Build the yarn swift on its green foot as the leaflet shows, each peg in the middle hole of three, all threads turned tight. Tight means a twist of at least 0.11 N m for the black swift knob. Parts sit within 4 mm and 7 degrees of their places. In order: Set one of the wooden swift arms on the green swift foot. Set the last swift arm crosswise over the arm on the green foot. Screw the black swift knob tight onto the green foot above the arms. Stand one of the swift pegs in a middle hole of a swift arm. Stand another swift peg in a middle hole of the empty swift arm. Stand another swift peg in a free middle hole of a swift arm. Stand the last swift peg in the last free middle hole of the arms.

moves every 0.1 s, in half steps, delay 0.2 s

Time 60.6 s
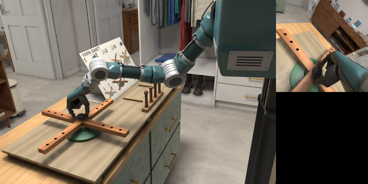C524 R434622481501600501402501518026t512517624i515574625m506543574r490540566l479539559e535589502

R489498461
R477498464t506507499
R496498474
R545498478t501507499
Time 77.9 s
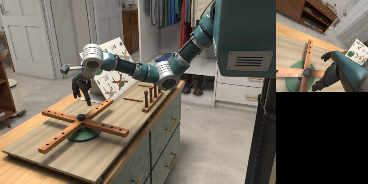C524 R440605485500600500438500579086t515495625i524596626m506595626r490540566l479539559e528589494

R585494574494498507500t500509500i500490500m500488500
R584494572494498507500t500509500i500490500m500495500e595508562
R585494574494500507500t500508500i500496500m500495500
R585494574494500507500t500508500i500495500
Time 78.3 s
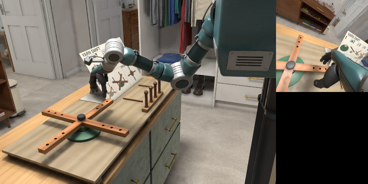C524 R458604501494600495437500578057t515508625i524582626m506579626r490540566l479539559e551594508

R585496574494500507500t500500499i500497499m500496499
R585494574494500507500t501505499i499493499m500495499r500500498l500500499
R585494574496500506500t500503500i500499500m500499500r501500500l500500501
R585494574496500506500t500506500i500498500m500499500r500500499l501500500
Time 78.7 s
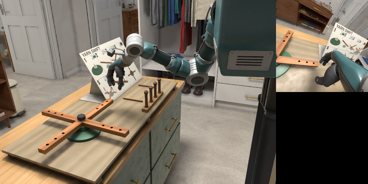C524 R475603517489599491437500578045t515515625i524575625m506575625r490540566l479539559e572593518

R585496574494500507500t500501500i500502500m500502500r500500501l500500501
R585494574495500508500m500502500
R585494574495500508500i500502500
R585496574496500506500
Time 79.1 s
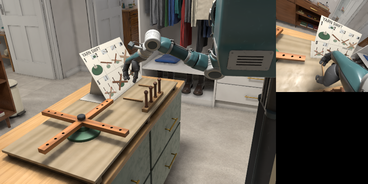C524 R492602532484598486437500577039t515520624i524574625m506574625r490540566l479539560e595588522

R585498574496500506500
R585500574494500507500
R585504574494500507500
R585512574494500507500
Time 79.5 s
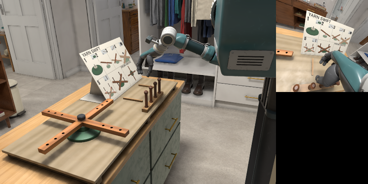C524 R508601547479596483436500577042t515519624i524575625m506575625r490540566l478539560e613583518

R581520570497500508500
R567534558497500508500
R549546543496500506500
R529550525
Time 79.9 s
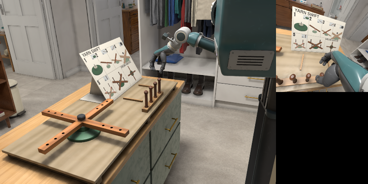C524 R525604562474594479436499577042t515519624i524575625m506575625r490540566l478539560e623581512

R513542512499500503500
R504526500
hold
hold
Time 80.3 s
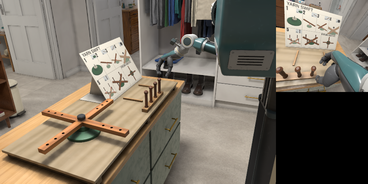C524 R530613567471593477436499576042t515519624i524575625m506575625r490540566l478539560e625582509

hold
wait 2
R497498499
R495498498
hold
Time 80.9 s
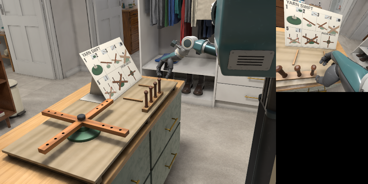C524 R530613567471593477436499577042t515519624i524575625m506575625r490540566l478539560e625582509

hold
hold
R496516495t500505500i500496500m500496500
R492534490
R485546484t500505500i500496500m500495500
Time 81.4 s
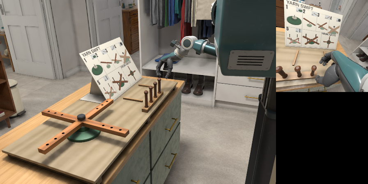C524 R529614567471593477436499577040t515519624i524574625m506575625r490540566l478539560e624582509

R482546481t500504500i500496500m500496500
R480538482t500504500i500496500m500496500
R483528485t500504500i500496500m500496500
R490514491t500504500i500496500m500496500
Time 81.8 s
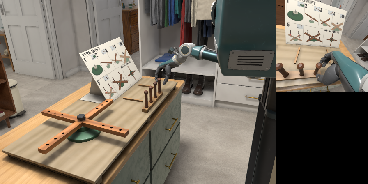C524 R526623564471593477436499577028t515525624i524569625m506569625r490540566l478539560e622586506

R498508494t500504500i500496500m500496500
R499502498t500504500i500496500m500496500
R499502498t500504500i500496500m500496500
Rt499504500i500495500m500496500
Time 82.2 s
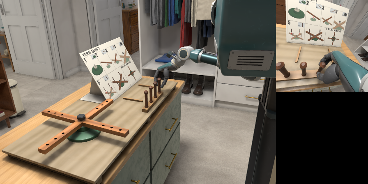C524 R525626563471593477436499577020t515530624i524564625m506564625r490540566l478539560e621587505

Rt499504500i500495500m500495500
Rt500504500i500495500m500495500
Ri500498500m500498500
Rt501506498i500498499m500499499r500500499l501500499
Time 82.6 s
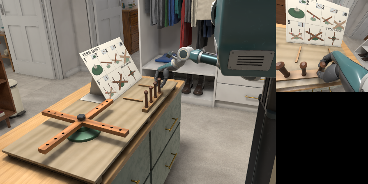C524 R525626563471593477436499577010t515534625i524559625m506559625r490540566l478539560e621587505

Rt501512496i499496498m500497498r500500497l501500497
Rt501515494i498493497m500494496
Rt501513495m500494497r500500497l501500497
Ri499492498m500492497r500500497l501500497
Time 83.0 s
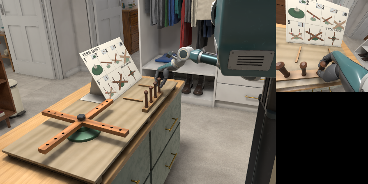C524 R525626563471593477436499577006t515537624i524558625m506559625r490540564l479539558e621587505

Rt502513496i499492497l501499498
hold
Rl501499499
Ri498493498
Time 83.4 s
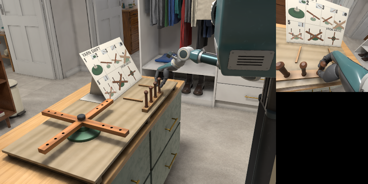C524 R525626563471593477436499577006t515537624i524557625m507558625r490540561l480539555e621587505

hold
hold
hold
hold
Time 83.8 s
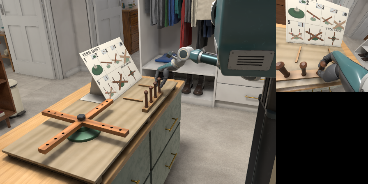C524 R525626563471593477436499577006t515537624i523558625m507558625r490540561l480538554e621587505

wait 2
R499480498
R499458498
R499444498
R499446498
R499462498
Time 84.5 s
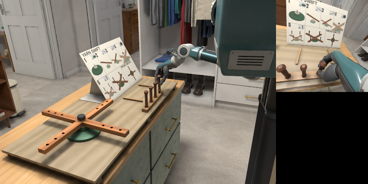C524 R525621563471593477436499577006t515537624i523558625m507558625r490540561l480538554e621586506

R499484498
hold
hold
R487474501500498500500
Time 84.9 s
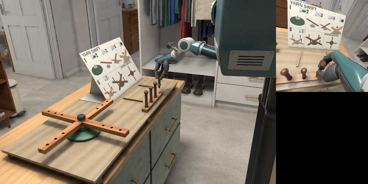C524 R525615563471593477436499577006t515537624i523558625m507558625r490540561l480538554e622584508

R475446501500496500500
R457422495502492499500
R444418483502492499500
R431430460502490499500
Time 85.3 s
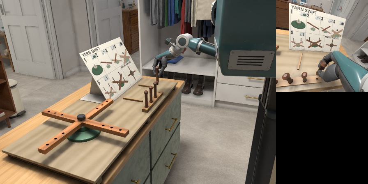C524 R520606563472593476434499575006t515537624i523558625m507558625r490540561l480538554e619582514

R424450437501490502500
R424474420501490502500
R425488413503492501500
R426496409502492499500
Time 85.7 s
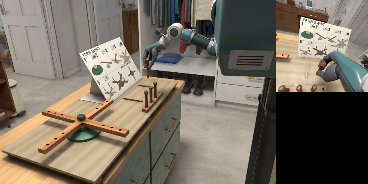C524 R508595554473593475429498571006t515537624i523558625m507558625r490540561l480538554e613581521

R426498409500490500500
R426498409501490502500
R426498409503490501500
R428498408503490501500
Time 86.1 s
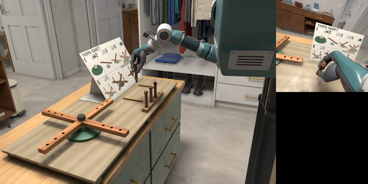C524 R493595536475594475425498566006t515537624i523558625m507558625r490540561l480538554e602583525

R428498408501490502500
R428498408501490502500
R428498408501490502500
R428498410502490499500
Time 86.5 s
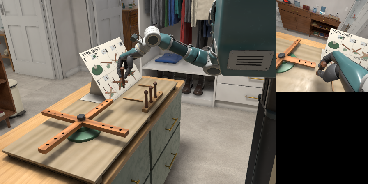C524 R476595516477594475420497561006t515537624i523558625m507558625r490540561l480538554e581588525

R430498407502492499500
R428496408501492502500
R428498408501490502500
R428498410503490501500
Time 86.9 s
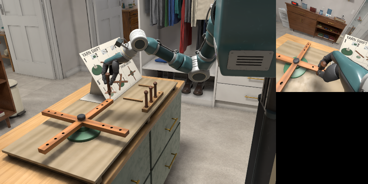C524 R461595497478594474417496556006t515537624i523558625m507558625r490540561l480538554e562592517

R430498409503490501500e418500455
R430496409503490501500e420494454
R430498409501492502500e424492448
R428500410501492502500
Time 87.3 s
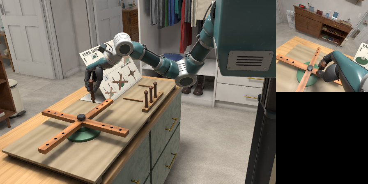C524 R449595482480595474414495550006t515537624i523558625m507558625r490540561l480538554e549593510

R430504409501490502500
R431514411503490501500e432468468
R433526415503490501500e434456489
R441538431503492501500e447466486
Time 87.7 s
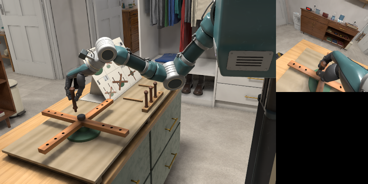C524 R434596463482595473411495544006t515537624i523558625m507558625r490540561l480538554e534591498

R452544442500494500500e464484469
R466542455500496500500
R477532468499496503500
R490520485
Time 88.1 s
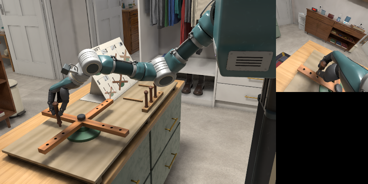C524 R421604449484595474408495539006t515537624i523558625m507558625r490540561l480538554e522584492

hold
hold
hold
hold
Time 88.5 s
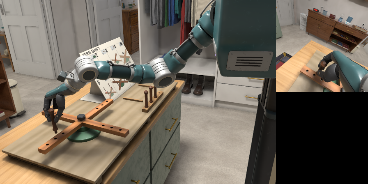C524 R420607447483595473408494538006t515537624i523558625m507558625r490540561l480538554e522584491

hold
hold
R503498497
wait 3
R501502497
R500504494
R499506492
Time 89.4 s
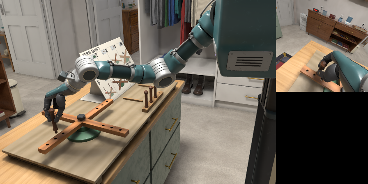C524 R420607447483595473408494538006t515537624i523558625m507558625r490540561l480538554e522584490

R498506490
R499508492
R501508491
R500510494
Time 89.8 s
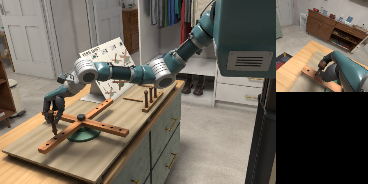C524 R419609446483595473408494538006t515537624i523558625m507558625r490540561l480538554e522585489

R500510496
R501510497
R501510497
R501510497
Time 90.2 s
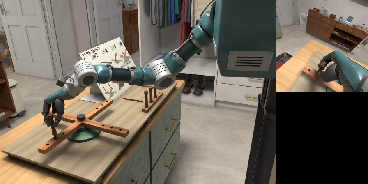C524 R419611445483595473408494538006t515537624i523558625m507558625r490540561l480538554e522585488

R501510497
R503510497
R503510497
R505510496
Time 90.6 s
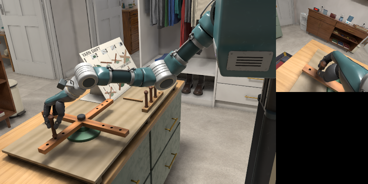C524 R419613445483595473408494538006t515537624i523558625m507558625r490540561l480538554e522586488

R505510496
R507508495
R507508495
R507506495
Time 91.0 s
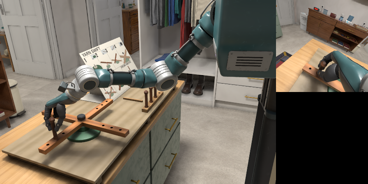C524 R420615444483595473408494538006t515537624i523558625m507558625r490540561l480538554e523586488

hold
hold
R502500499
hold
Rt501510497i499494498m500494498l499500500
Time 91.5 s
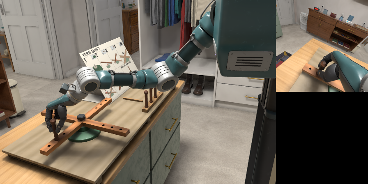C524 R421616444483595473408494538006t515537624i523558625m507558625r490540561l480538554e524587488

Rt500503499i500498499m500498499l499500500
R501498497t500499500i500501500m500501500l501500500
Rt500499500i500502500m500502500l501500500
Rt500498500i500502500m500502500
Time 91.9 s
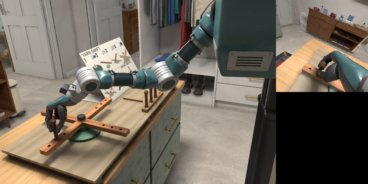C524 R421616444483595473408494538007t515536624i524558625m507558625r490540561l479538554e524587488

Rt500498500i500502500m500503500
Rt500494500i500505500m500506500r500500501l500500501
Rt500489500i500510500m500510500r500500502l500500503
Rt500486500i500514500m500513500
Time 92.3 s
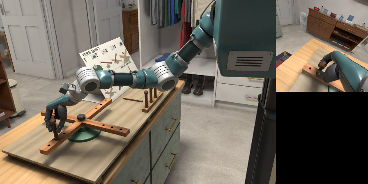C524 R421616444483595473408494538013t514533624i524561625m507561625r490540561l479538554e524587488

Rr500500502l500501503
Rm499505500r500500502l500501502
Rr500500502
R502498499t501499500r500500502l500500501
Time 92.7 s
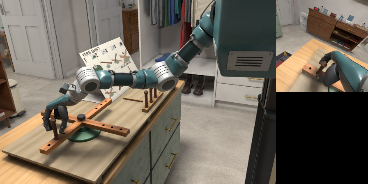C524 R421616444483595473408494538038t514521624i524574626m507574625r490540563l479538557e524587488

Rl500500501
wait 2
R501498497
R501496497
R502492499
R504472505
R508448514
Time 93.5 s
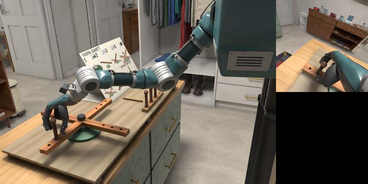C524 R421616444483595473408494538042t515519624i524576626m506575625r490540565l479539559e524587488

R517426532500504500500e495484532
R528420549500508500500e501482547
R546438564499510498500e518488564
R562464572497510499500e540502570
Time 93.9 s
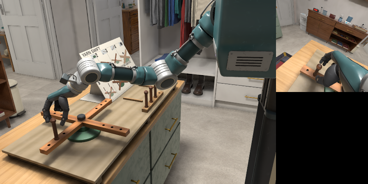C524 R423604449482595474409494540042t515519624i524576626m506575625r490540565l479539559e524584494

R575486578497510499500
R580498578497508499500
R582502578499508498500
R582504578499510498500
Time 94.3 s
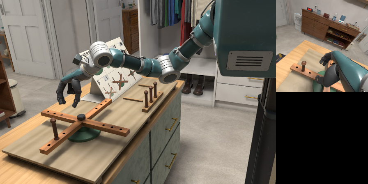C524 R435597464480594474412494546042t515519624i524576626m506575625r490540565l479539560e535586508

R582504578499510498500
R582504578497510499500e589492564
R580504578497510499500
R580502578500510500500
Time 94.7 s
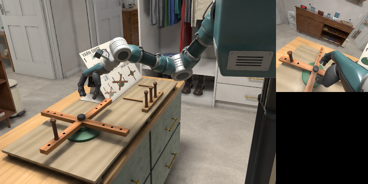C524 R452598480479594474415495552042t515519624i524576626m506575625r490540565l479539560e552587520

R579502577500508500500
R581502576499508498500
R582504578497510499500
R582504578497510499500
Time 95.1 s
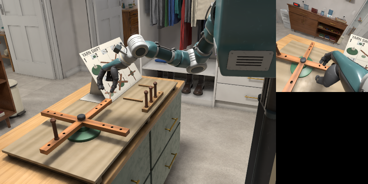C524 R466599495477594475418495557042t515519624i524576626m506575625r490540565l479539560e567584529

R582502578499510498500
R580502578499510498500
R579502577500510500500e609424520
R581502576498510501500e607444495
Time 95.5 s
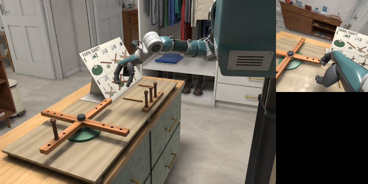C524 R484599513476594475423497563042t515519624i524576626m506575625r490540565l479539560e594568541

R581502576499510498500e606466476
R582504580499510498500
R581506580499510498500
R581510580500510500500
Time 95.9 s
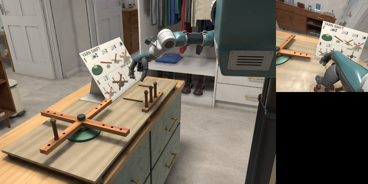C524 R499600529474593475427498568042t515519624i524576626m506575625r490540565l479539560e615560537

R578512579500510500500e569508441
R576520575499510498500e555522438
R563534562499510498500e534540439
R545548545500508500500e517538450
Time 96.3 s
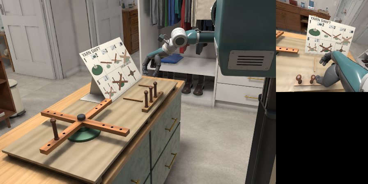C524 R513601543473593476431498572042t515519624i524576626m506575625r490540565l479539560e627560529

R525552525500506500500e507528469
R513546510
R503526501
hold
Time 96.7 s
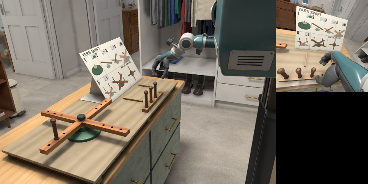C524 R523610554471593477435499576042t515519624i524576626m506575625r490540565l479539560e632566519

R499500498500502500500
hold
hold
R493516492t500505500i500495500m500495500
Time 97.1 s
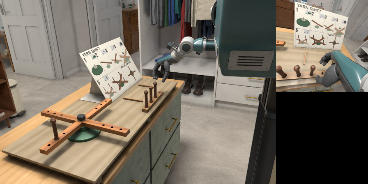C524 R524613554471593477436499577042t515519624i524576626m506575625r490540565l479539560e632568518

R486536486
R480548482i500495500m500495500
R478548481t500503500i500494500m500495500
R479540480t500503500i500495500m500495500
